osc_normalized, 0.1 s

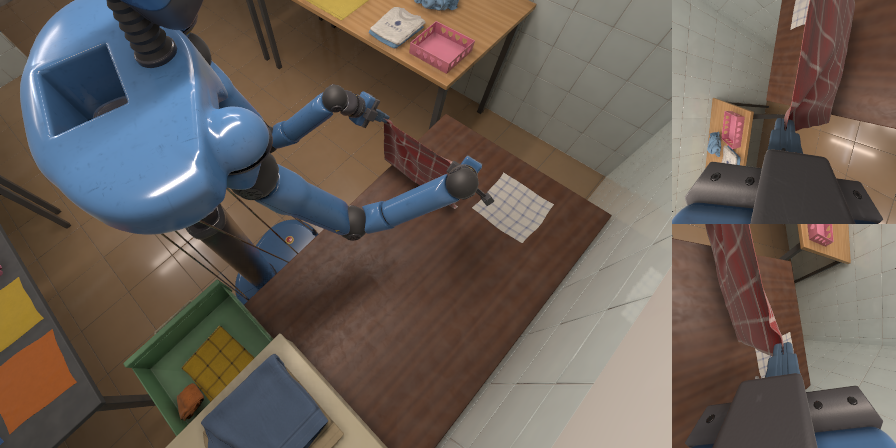R 643 -329 333, 58 40 -71, 70 19 69, 2. L 557 -13 318, 72 -13 -68, -69 -19 -69, 2. Base. Camera 80 -686 1232, 14 41 -90, 87 -49 -8

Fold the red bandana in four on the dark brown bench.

[-0.061, -0.015, -0.030, -0.013, 0.039, 0.004, 1.00, -0.061, -0.018, -0.034, -0.016, 0.029, -0.007, 0.99, 0.000, 0.000, 0.000]
